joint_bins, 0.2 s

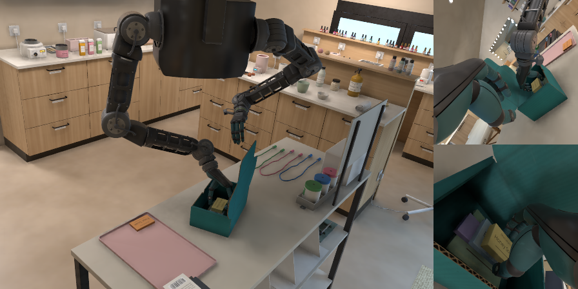R joints 3 17 -88 91 -47 -60 48, 198 66 914, 38 -22 -90, 61 79 7, 56, tips 15 12 124, 21 82 125, 5 83 125, -12 82 122. L joints -50 60 -74 107 -119 -80 111, -48 211 1060, 58 -3 -82, -69 51 -51, 25, tips 15 -27 124, 21 -67 125, 4 -67 125, -13 -68 122. Torso joints 662. Base. Camera 1311 -389 1770, -84 31 -45, 30 95 11

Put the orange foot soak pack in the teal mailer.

128 130 129 137 131 124 122 151 128 127 128 128 129 128 127 128 128 128 130 128 128 128 128 128 128 128 128 67 128 128 128 128 128 128 128 128 128 128 128 128 128 128 128 128
